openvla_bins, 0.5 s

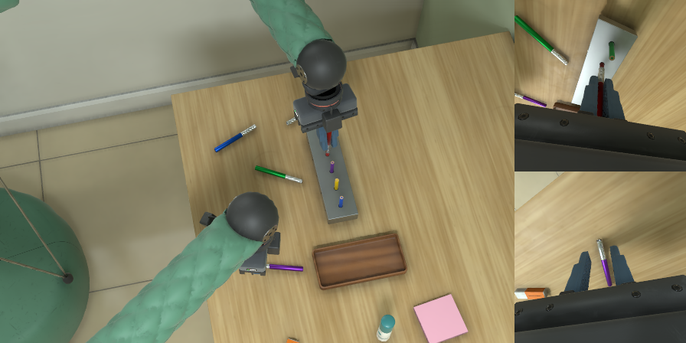R -1 166 1618, 4 42 91, 9 -90 42, 30. L 139 -59 1673, 12 62 77, 94 -32 11, 9. Camera 1576, -4 -42 -90

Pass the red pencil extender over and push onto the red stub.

128 133 140 128 128 128 69 128 127 127 128 128 128 1
